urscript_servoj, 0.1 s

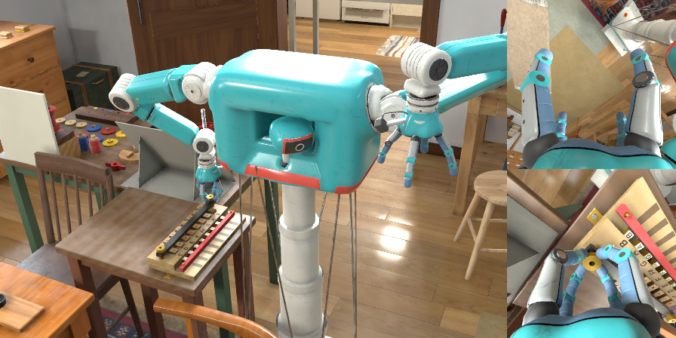R joints -6 80 -109 132 151 58 -68, -94 -374 82, 0 -1 -100, 100 -5 0, 22, tips 0 -17 123, 18 0 122, 0 19 123, -18 0 123. L joints 14 123 14 123 -48 94 -51, 269 379 559, 0 0 -100, 1 -100 0, 126, tips 0 73 123, 73 0 123, 0 -73 123, -73 0 123. Torso joints 631. Base. Camera 1318 573 1162, -76 -41 -50, -45 89 -6
servoj([-0.0962, 1.3893, -1.9047, 2.3097, 2.6322, 1.0054, -1.1952]) # right
rq_move(210) # right
set_thumb([0.000, -0.017, 0.123]) # right
set_index([0.018, 0.000, 0.122]) # right
set_middle([0.000, 0.019, 0.123]) # right
set_ring([-0.018, 0.000, 0.123]) # right
servoj([0.2393, 2.1460, 0.2465, 2.1393, -0.8314, 1.6337, -0.8939]) # left
rq_move(0) # left
set_thumb([0.000, 0.073, 0.123]) # left
set_index([0.073, 0.000, 0.123]) # left
set_middle([0.000, -0.073, 0.123]) # left
set_ring([-0.073, 0.000, 0.123]) # left
set_torso([0.631])
set_base([0.000, 0.000, 0.0000])

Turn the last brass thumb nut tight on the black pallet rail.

servoj([-0.1985, 1.4036, -1.7780, 2.3138, 2.6599, 0.9804, -0.7586]) # right
rq_move(240) # right
set_thumb([0.000, -0.004, 0.117]) # right
set_index([0.003, 0.000, 0.115]) # right
set_middle([0.000, 0.002, 0.115]) # right
set_ring([-0.001, 0.000, 0.115]) # right
servoj([0.2400, 2.1451, 0.2461, 2.1394, -0.8321, 1.6339, -0.8937]) # left
